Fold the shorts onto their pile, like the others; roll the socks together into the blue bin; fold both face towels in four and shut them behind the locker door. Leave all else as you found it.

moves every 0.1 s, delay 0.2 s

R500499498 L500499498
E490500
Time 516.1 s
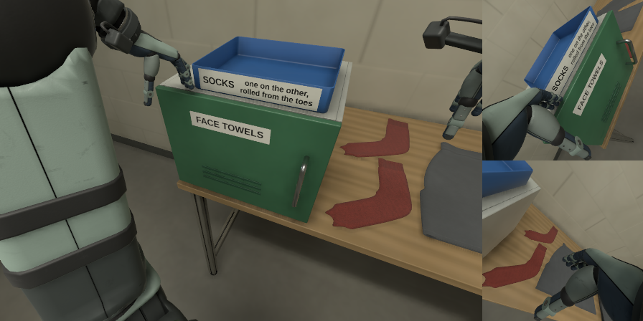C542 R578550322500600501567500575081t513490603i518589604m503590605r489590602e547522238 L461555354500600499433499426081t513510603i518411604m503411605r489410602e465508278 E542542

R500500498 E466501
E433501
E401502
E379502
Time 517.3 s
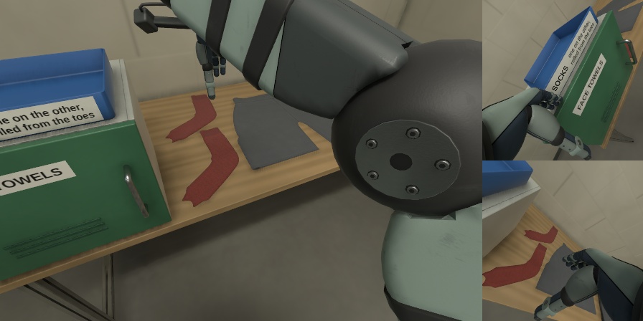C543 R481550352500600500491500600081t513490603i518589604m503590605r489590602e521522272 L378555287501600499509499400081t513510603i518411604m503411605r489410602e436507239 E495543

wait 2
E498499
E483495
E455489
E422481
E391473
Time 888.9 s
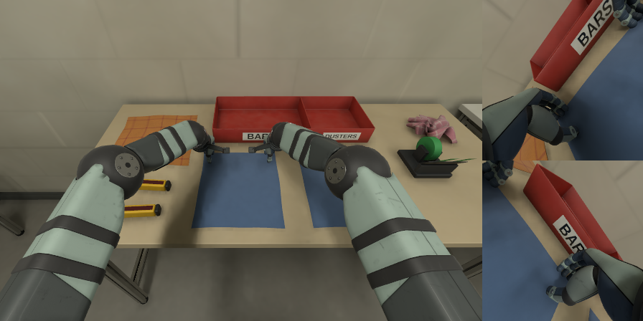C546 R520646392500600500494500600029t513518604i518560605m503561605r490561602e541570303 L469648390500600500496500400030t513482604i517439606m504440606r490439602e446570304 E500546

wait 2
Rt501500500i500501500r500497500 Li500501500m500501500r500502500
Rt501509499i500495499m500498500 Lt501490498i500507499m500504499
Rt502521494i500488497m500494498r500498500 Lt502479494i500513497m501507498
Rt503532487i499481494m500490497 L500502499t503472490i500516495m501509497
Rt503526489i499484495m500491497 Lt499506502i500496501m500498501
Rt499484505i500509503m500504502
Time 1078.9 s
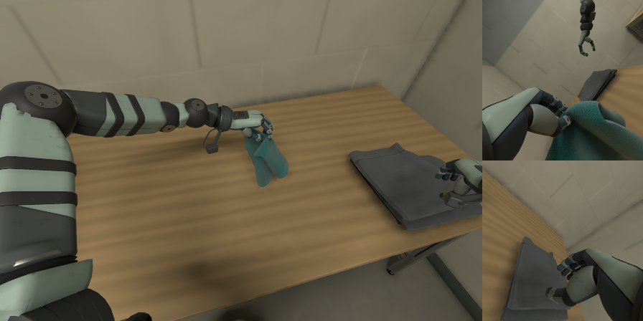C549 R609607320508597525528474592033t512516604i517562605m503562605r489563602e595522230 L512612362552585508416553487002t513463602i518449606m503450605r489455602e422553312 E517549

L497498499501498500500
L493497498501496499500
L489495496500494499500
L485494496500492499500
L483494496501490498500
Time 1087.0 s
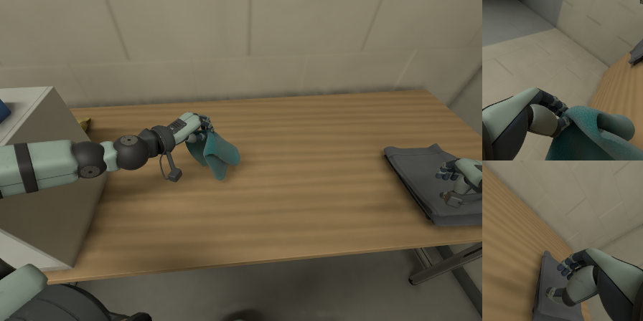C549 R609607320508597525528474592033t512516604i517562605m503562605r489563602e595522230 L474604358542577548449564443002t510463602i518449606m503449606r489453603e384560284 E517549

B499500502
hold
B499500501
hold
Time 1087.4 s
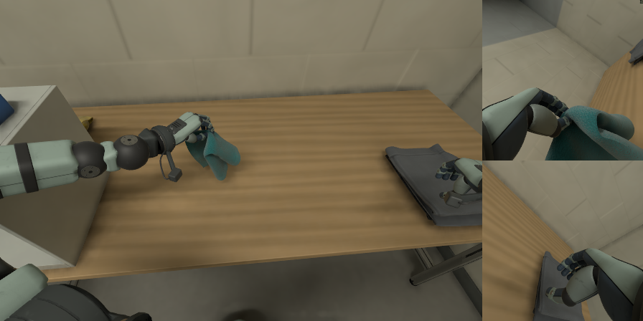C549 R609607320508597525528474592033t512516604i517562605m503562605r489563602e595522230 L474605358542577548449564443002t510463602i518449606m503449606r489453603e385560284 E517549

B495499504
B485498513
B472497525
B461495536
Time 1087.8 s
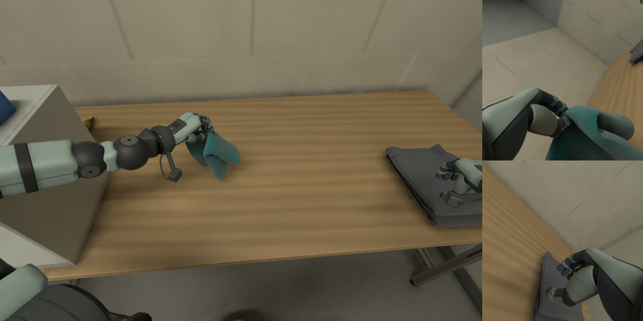C549 R609607320508597525528474592033t512516604i517562605m503562605r489563602e595522230 L474605357542577548449564442002t510463602i518449606m503449606r489453603e384560283 E517549

B451493546
B443492552
B439491556
L501499499500500500500 B438490557
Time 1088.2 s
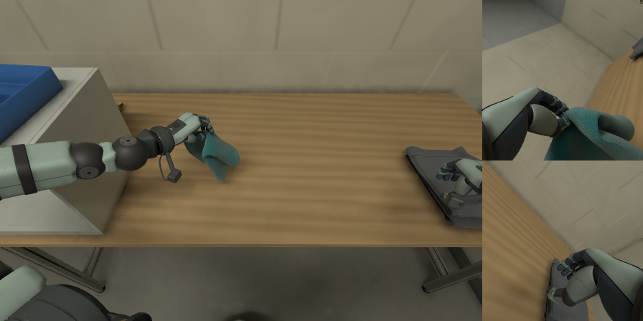C549 R609607319508597525528474592033t512516604i517562605m503562605r489563602e595522228 L474604357543577548449564443002t510463602i518450606m503449606r489453603e384560282 E517549

B440490556
Lt508470482 B445492551
L501500500 B452493544
B462495536
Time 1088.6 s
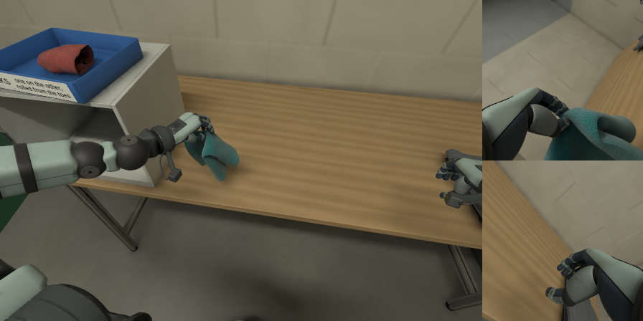C549 R609607320508597525528474592033t512516604i517562605m503562605r489563602e595522230 L474604357543577548449564443001t509463602i518450605m503449606r489453603e385560284 E517549

Lm501513494 B474497525
Lr501504499 B487499513
B497500507
Lt508470481 B503502514
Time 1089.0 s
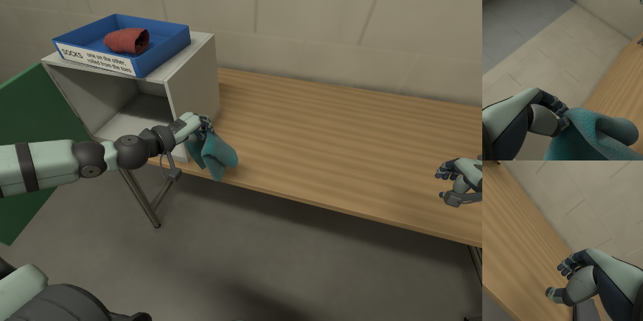C548 R610606321508596525528474592033t512516604i517562605m503562605r489563602e596523232 L474604358543576548449564443001t509463602i518450606m504448606r489452603e385560286 E517549

B506504528
B508506543
R497497498500500500500 Lr501509496 B509507555
R497498498 B509508564
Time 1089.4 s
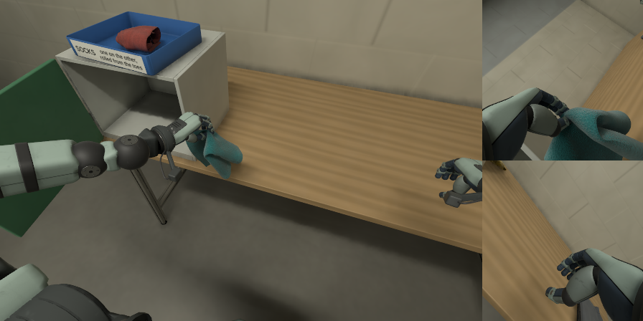C549 R609607321508597525529474592033t512516604i517562605m503562605r489563602e594522231 L474605358542577548449564443001t509463602i518450605m504448606r489452604e384560284 E517549

B510510570
B512510573
B512510573
B511509569
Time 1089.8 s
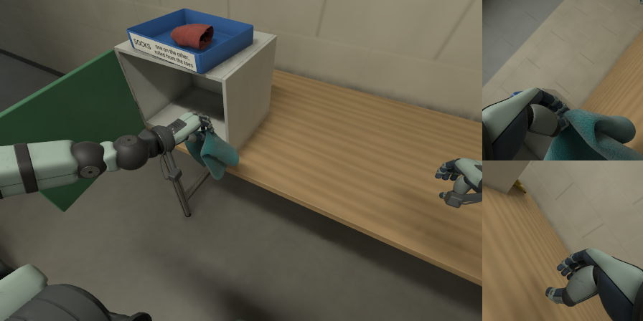C549 R609607320508597525529474592033t512516604i517562605m503562605r489563602e595522230 L474604358543577548449564443002t509463602i518450605m504448606r489455603e384560284 E517549

B510509563
B509507553
B507505542
Li499523489 B504503528
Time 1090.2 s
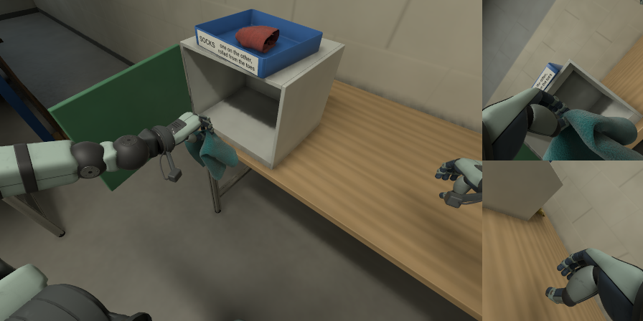C549 R609607320508597524529474592033t512516604i517562605m503562605r489563602e595522230 L474605357543577548449564443001t508463602i518450605m505448606r489455603e384560283 E517549

B502502514
B505500505
Li499523489 B514497505
B526495510
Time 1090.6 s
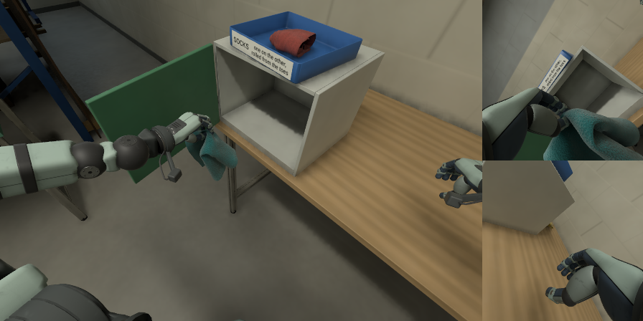C549 R609607320508597524529474592033t512516604i517562605m503562605r489563602e595522230 L474605357543577548449564443001t508463602i517451605m505448606r489455603e385560283 E517549

B537493515
Lt509469481m499514493 B545492518
B548491520
B548492519
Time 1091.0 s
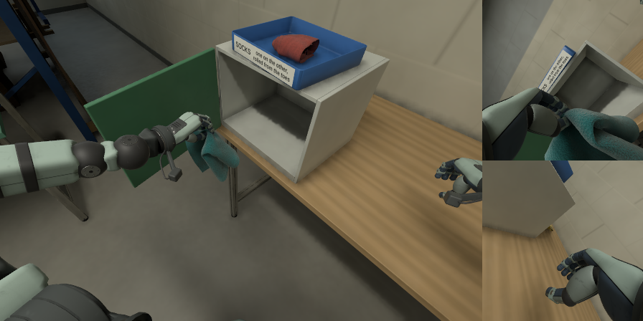C548 R609607321508597525529474592033t512516604i517562605m503562605r489563602e595523232 L474604358543576548449564443001t508463602i518451605m505448606r489455603e385560286 E517549

B543492518
B536493515
B525495511
B513498505
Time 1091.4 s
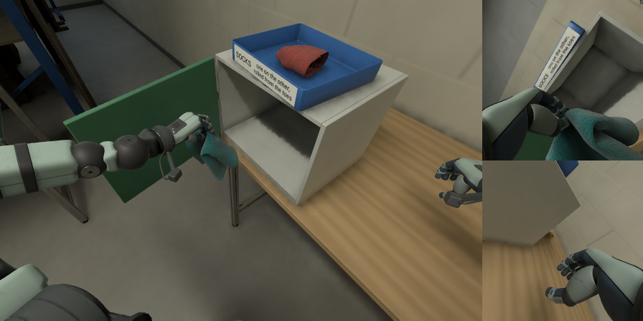C549 R609607320508597524529474592033t512516604i517562605m503562605r489563602e594522229 L474605357543577548449564442001t508464602i518451606m502448606r489456602e384560283 E517549

hold
hold
hold
hold
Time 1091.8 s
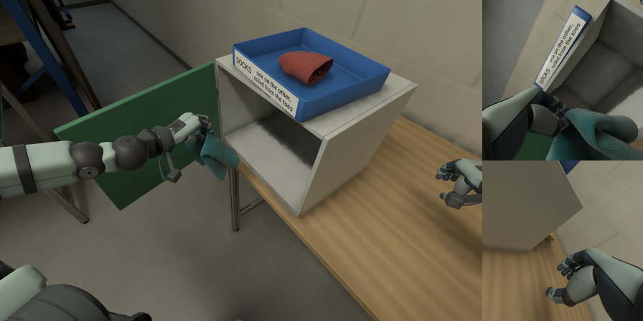C549 R609607319508597524529474592033t512516604i517562605m503562605r489563602e594522228 L474605357543577548449564443001t508464602i518451606m502448606r489456602e383560282 E517549

hold
hold
hold
hold
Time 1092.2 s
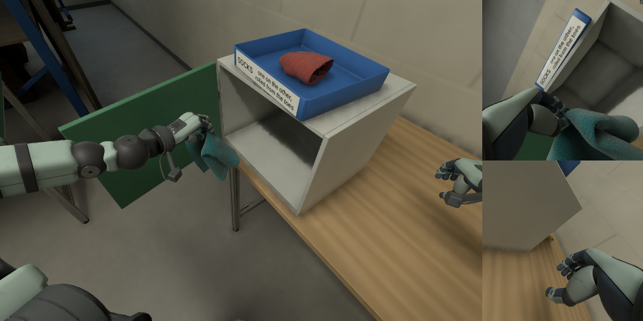C549 R609607320508597524529474592033t512516604i517562605m503562605r489563602e595522230 L474605358543577548449564443001t508464602i518451606m502448606r489456602e384560284 E517549

hold
E492491
E474471
E457451
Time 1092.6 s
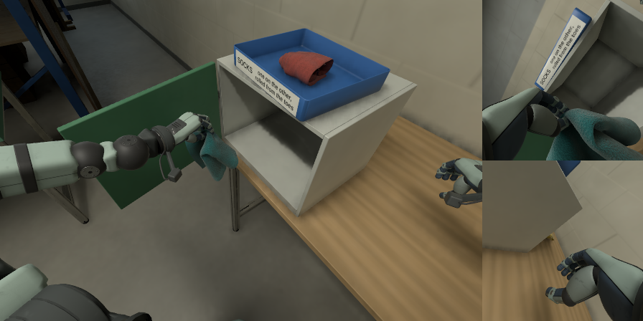C549 R609607320508597525528474592033t512516604i517562605m503562605r489563602e595522231 L474604357543577548449564443001t508464602i518451606m502448606r489456602e385560284 E517549

E453447
E467462
hold
hold
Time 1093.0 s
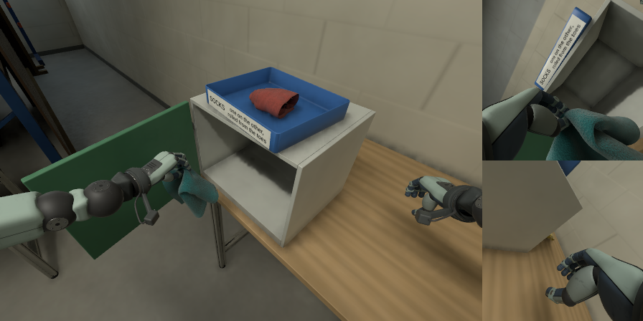C540 R595611334504597525515474595033t512516604i517562605m503562605r489563602e593526243 L456608352536577553458564436001t508464602i518451606m502448606r489456602e378564266 E509540

hold
hold
hold
hold
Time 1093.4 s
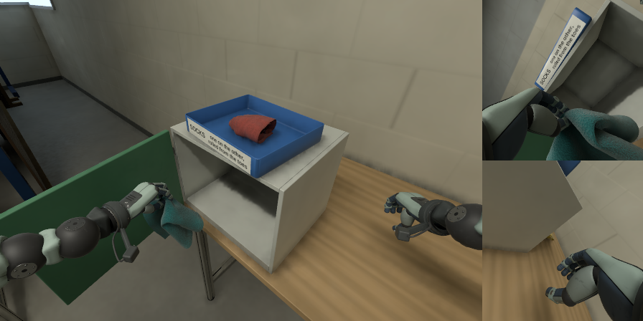C536 R588612339503597526510474596033t512516604i517562605m503562605r489563602e592528248 L449610349532577555462564434001t508464602i518451606m502448606r489456602e375566259 E506536

hold
hold
hold
hold
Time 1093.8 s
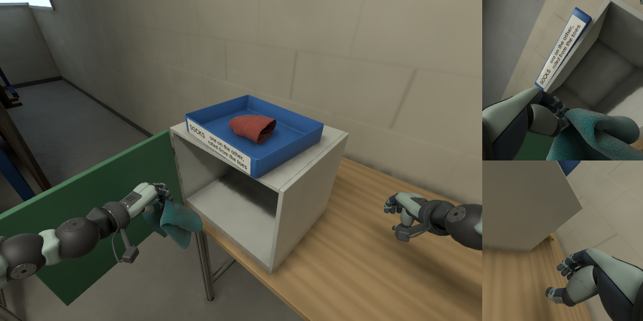C536 R588612339503597526510474596033t512516604i517562605m503562605r489563602e592528248 L449610349532577555462564434001t508464602i518451606m502448606r489456602e375566259 E506536

hold
hold
hold
hold
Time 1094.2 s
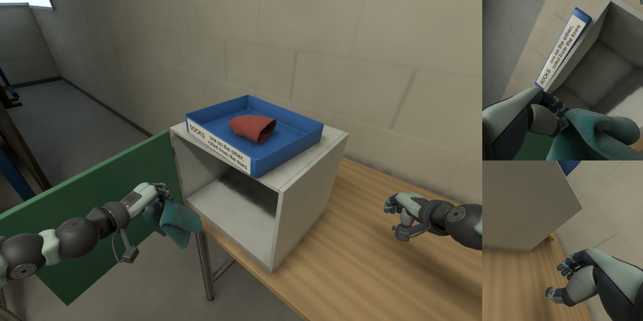C536 R588612339503597526510474596033t512516604i517562605m503562605r489563602e592528248 L449610349532577555462564434001t508464602i518451606m502448606r489456602e375566259 E506536

hold
hold
hold
hold
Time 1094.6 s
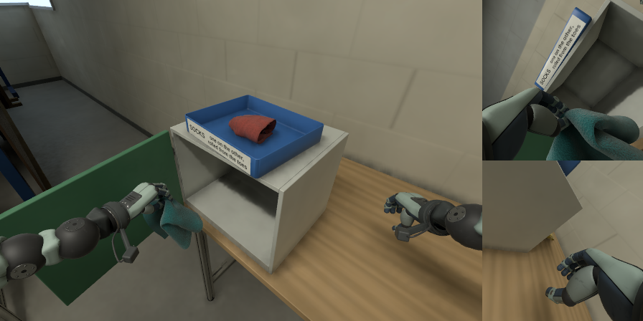C536 R588612339503597526510474596033t512516604i517562605m503562605r489563602e592528248 L449610349532577555462564434001t508464602i518451606m502448606r489456602e375566259 E506536

hold
hold
hold
hold
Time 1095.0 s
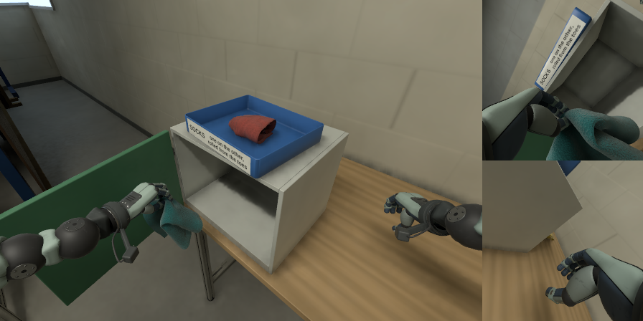C536 R588612339503597526510474596033t512516604i517562605m503562605r489563602e592528248 L449610349532577555462564434001t508464602i518451606m502448606r489456602e375566259 E506536

hold
hold
hold
L502500503502500499500
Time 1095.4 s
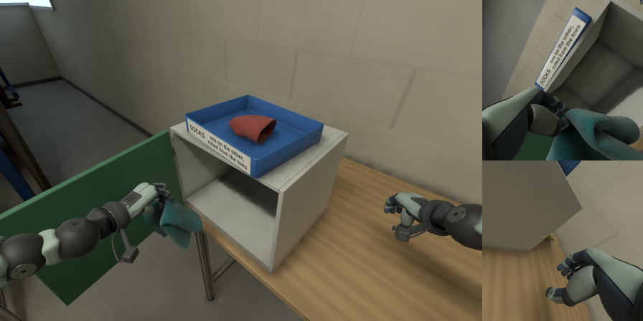C536 R588612339503597526510474596033t512516604i517562605m503562605r489563602e592528248 L449610349532577555462564434001t508464602i518451606m502448606r489456602e375566259 E506536

L505501508504500498500
L507502513506500497500
L509502517508500495500
L511503520509500495500
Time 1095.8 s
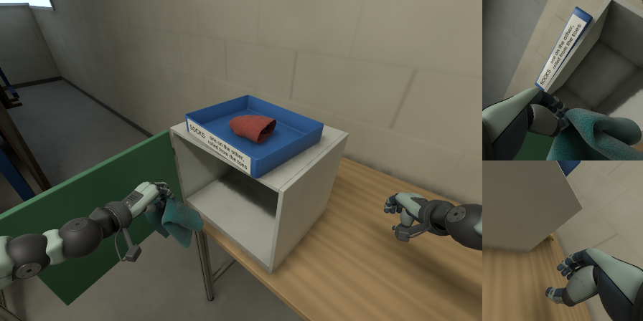C536 R588612339503597526510474596033t512516604i517562605m503562605r489563602e592528248 L450610351533575558462567436001t508464602i518451606m502448606r489456602e377565262 E506536

L513503521510501494500
L514503522511501494500
L514502522510500494500m502514493
L515501522507500496500
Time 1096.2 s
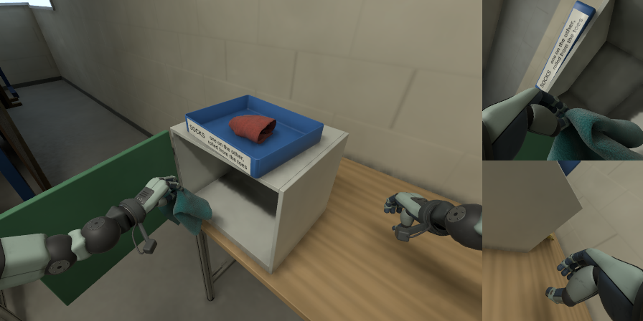C536 R588612339503597526510474596033t512516604i517562605m503562605r489563602e592528248 L454612360539564566467577445001t508463602i518451606m502448606r489456602e383567274 E506536

L515501522504501498500i498524488
L515501522503501498500
L515501522502501498500
L515500523502501498500
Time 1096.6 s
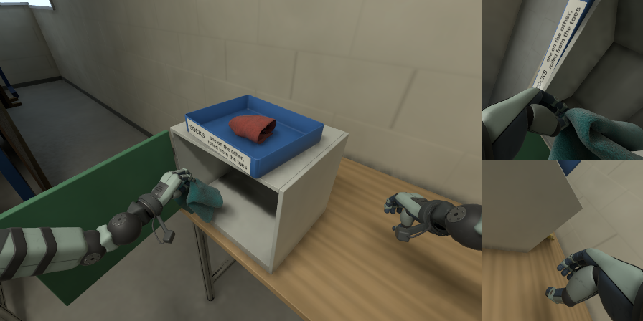C536 R588612339503597526510474596033t512516604i517562605m503562605r489563602e592528248 L461613370543555572472584453001t508463602i518451606m503448606r489456602e392571287 E506536

L515500523503500499500
L515500522503500499500
L516500521502501498500
L517500521502501498500
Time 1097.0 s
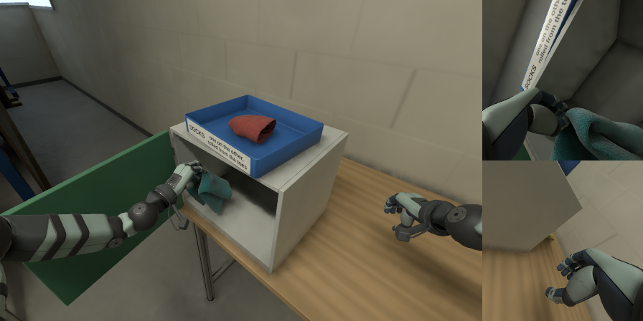C536 R588612339503597526510474596033t512516604i517562605m503562605r489563602e592528248 L467613381546551573473586457001t509463602i519451606m503448606r489456602e401574295 E506536

L517499520503500499500
L517499520502500499500
L518499520
L518499519
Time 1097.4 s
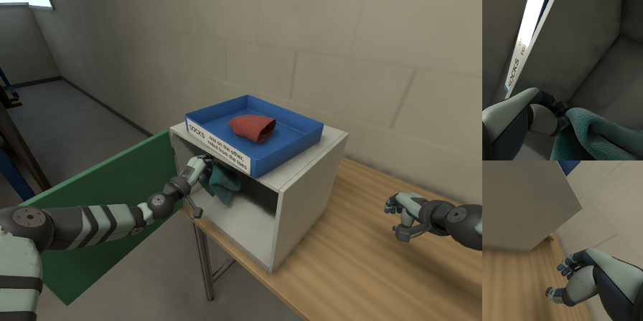C536 R588612339503597526510474596033t512516604i517562605m503562605r489563602e592528248 L475614391547548574474588460001t509463602i519451606m503448606r489456602e411578301 E506536

L518499519
L518498520
L519499520
L519499519
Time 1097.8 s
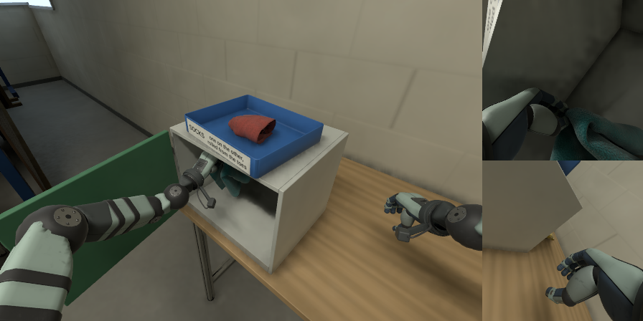C536 R588612339503597526510474596033t512516604i517562605m503562605r489563602e592528247 L483614400548547574475588460001t509463602i519451606m503448606r489456602e421582305 E506536

L518498519501500500500
L517498518
L517497515
L516491511501500500500e541530495
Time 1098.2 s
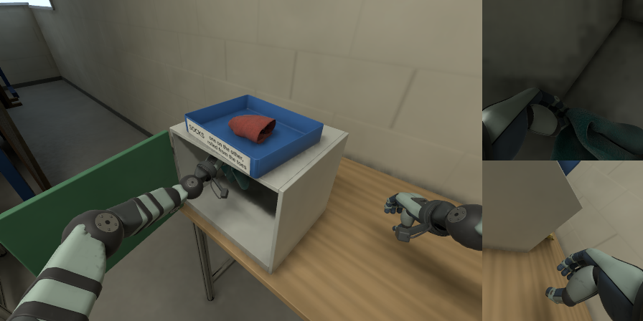C536 R588612339503597526510474596033t512516604i517562605m503562605r489563602e592528247 L491614409548547574474588461001t509463602i519451606m503448606r489456602e434589308 E506536

L508495507e538528492
L496504502500499500500e526519493
L494504498e514509496
hold
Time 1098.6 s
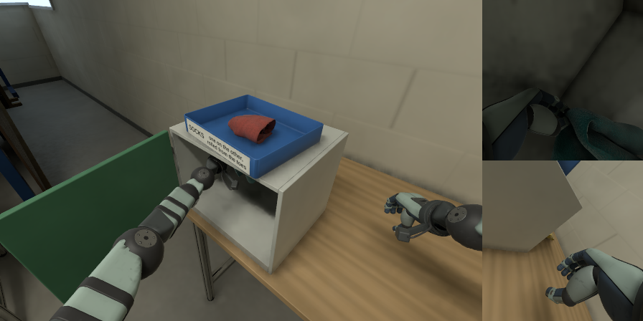C536 R588613339503597526510474596033t512516604i517562605m503562605r489563602e592528247 L498612416548547574474588461001t509463602i519451606m503448606r489456602e449600306 E506536

hold
hold
hold
hold
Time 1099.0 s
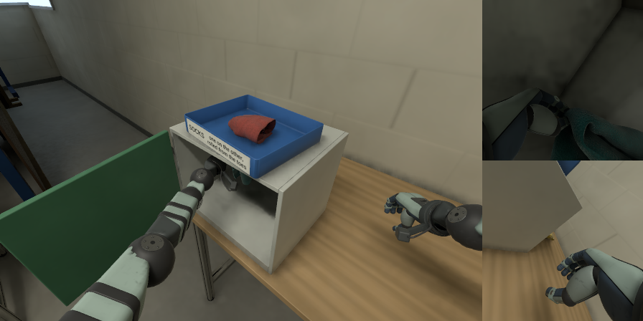C536 R588612339503597526510474596033t512516604i517562605m503562605r489563602e592528247 L497614416548547574474588461001t509463602i519451606m503448606r489456602e453602305 E506536

L498498496
hold
hold
R499499499
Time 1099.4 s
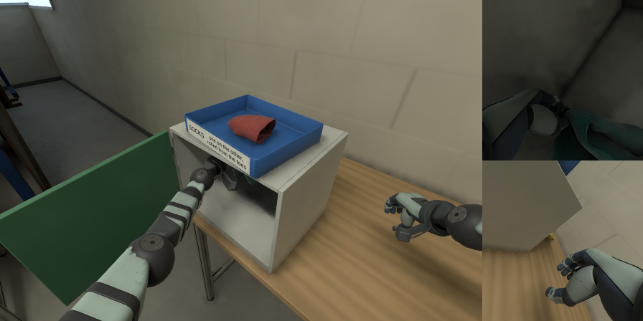C536 R588612339503597526510474596033t512516604i517562605m503562605r489563602e592528247 L497614416548547574474588461001t509463602i519451606m503448606r489456602e453602305 E506536

hold
hold
hold
hold
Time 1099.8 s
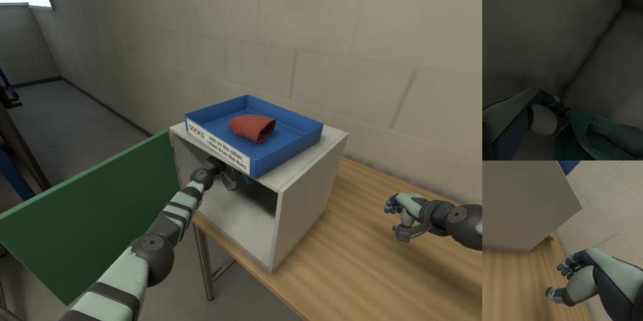C536 R588612339503597526510474596033t512516604i517562605m503562605r489563602e592528247 L497614416548547574474588461001t509463602i519451606m503448606r489456602e453602305 E506536

hold
hold
hold
hold
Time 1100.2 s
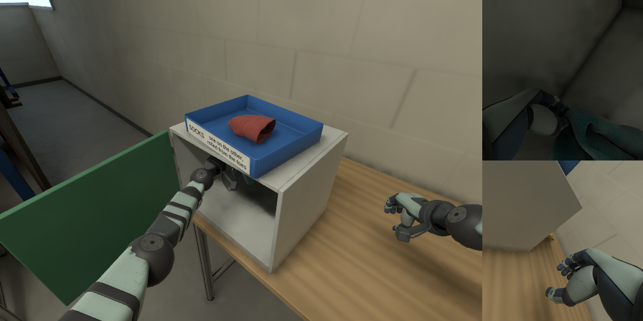C536 R588612339503597526510474596033t512516604i517562605m503562605r489563602e592528247 L497614416548547574474588461001t509463602i519451606m503448606r489456602e453602305 E506536

hold
hold
hold
hold
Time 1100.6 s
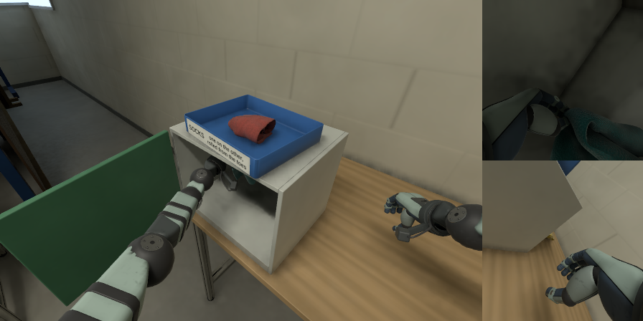C536 R588612339503597526510474596033t512516604i517562605m503562605r489563602e592528247 L497614416548547574474588461001t509463602i519451606m503448606r489456602e453602305 E506536

hold
hold
hold
hold
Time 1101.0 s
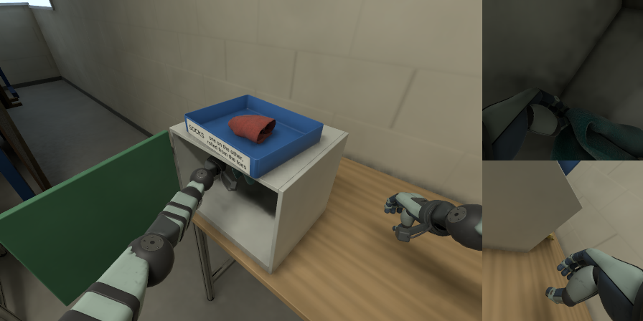C536 R588612339503597526510474596033t512516604i517562605m503562605r489563602e592528247 L497614416548547574474588461001t509463602i519451606m503448606r489456602e453602305 E506536

hold
hold
hold
hold
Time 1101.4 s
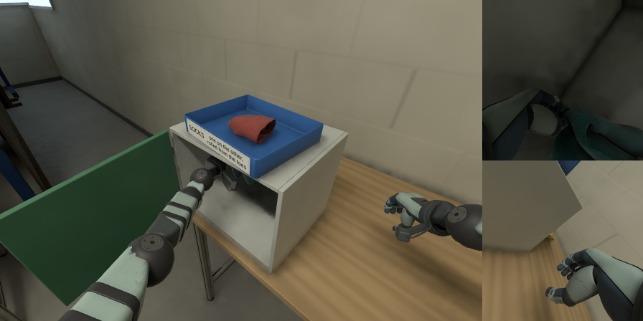C536 R588612339503597526510474596033t512516604i517562605m503562605r489563602e592528247 L497614416548547574474588461001t509463602i519451606m503448606r489456602e453602305 E506536

hold
hold
hold
hold
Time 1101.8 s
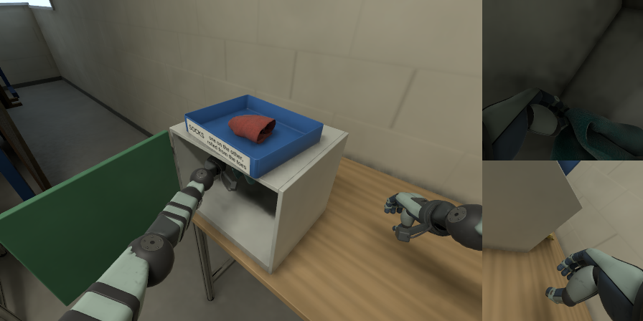C536 R588612339503597526510474596033t512516604i517562605m503562605r489563602e592528247 L497614416548547574474588461001t509463602i519451606m503448606r489456602e453602305 E506536

hold
hold
L499501496
L498505496499500500500
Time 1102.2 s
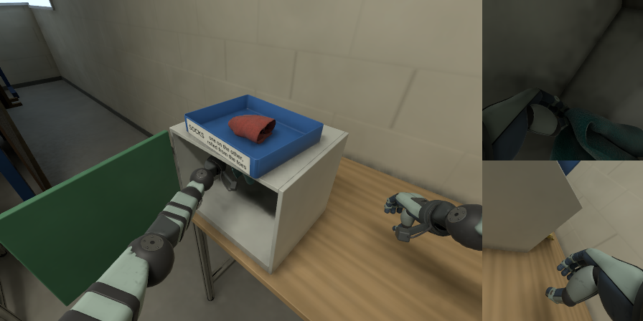C536 R588612339503597526510474596033t512516604i517562605m503562605r489563602e592528247 L497614416548547574474588461001t509463602i519451606m503448606r489456602e453602305 E506536

L497509495498500501500e503505498
L496509494498500501500e499505499
L496509493498500501500e482498503
L493509491498500501500e469490506
